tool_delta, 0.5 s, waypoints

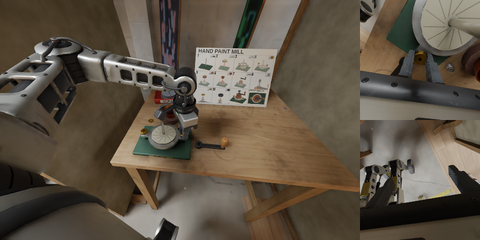R 441 257 -36, 0 100 0, 91 0 -42, 110. L 14 347 306, 0 100 1, -34 -1 94, 23. Base. Head 25 42. Camera 412, 0 67 74, 100 0 0

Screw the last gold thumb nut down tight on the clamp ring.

R500500500 L500500500500500486512 B500500500 E500500
